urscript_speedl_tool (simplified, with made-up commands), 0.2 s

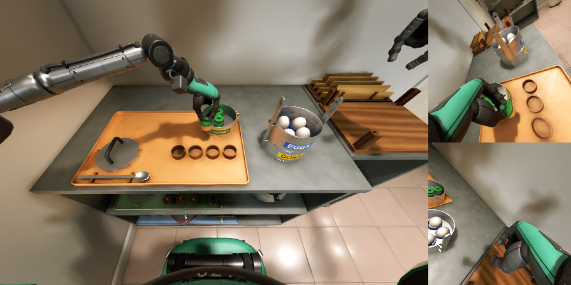R 453 145 366, 0 100 -1, -26 1 97, 15, tips 15 26 125, 15 68 126, 6 43 74, -10 40 66, -22 39 60. L -25 316 352, -5 100 -3, -92 -5 -38, 6, tips 14 -34 124, 24 -55 126, 6 -55 125, -10 -42 59, -22 -40 54. Base. Head 0 42. Camera 1243, 0 79 62, 100 0 0

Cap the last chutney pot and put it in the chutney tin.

right: speedl(in_tool([0.000, 0.000, 0.000, 0.00, 0.00, 0.00]), a=5)
right: rq_move(217)
right: set_thumb([0.000, 0.000, 0.000])
right: set_index([0.000, 0.000, 0.000])
right: set_middle([0.000, 0.000, 0.000])
right: set_ring([0.000, 0.000, 0.000])
right: set_little([0.000, 0.000, 0.000])
left: speedl(in_tool([-0.057, -0.160, -0.035, -0.01, -0.05, 0.39]), a=5)
left: rq_move(255)
left: set_thumb([0.000, 0.000, 0.000])
left: set_index([0.000, 0.000, 0.000])
left: set_middle([0.000, 0.000, 0.000])
left: set_ring([0.000, 0.000, 0.000])
left: set_little([0.000, 0.000, 0.000])
set_base([0.000, 0.000, 0.00])
set_head([0.00, 0.00])
